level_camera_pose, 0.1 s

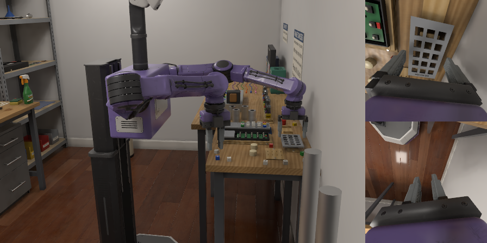R 97 447 1200, 0 100 0, 98 0 19, 28. L 467 539 1556, 0 100 0, 99 0 -17, 94. Base. Camera 589, -1 29 96, 100 3 0
R524612550500600500598500519028 L617635639500600500599500483094 B500500500

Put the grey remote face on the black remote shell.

L616637639
